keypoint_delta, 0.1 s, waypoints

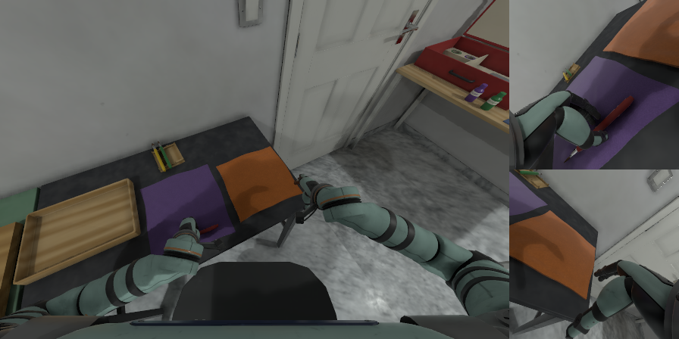R 147 518 252, -1 100 5, -15 -5 99, 81, tips 13 -10 103, 18 89 104, 3 90 105. L -184 590 158, -1 100 1, 44 2 -90, 22, tips 12 -22 104, 18 -57 106, 3 -57 106. Base. Head 0 50. Camera 1386, 0 83 56, 100 0 0

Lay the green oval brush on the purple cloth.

R499500501t500500500i500500500m500500500 L500496500498500504502500496t500500500i500500500m500500500 B500500500
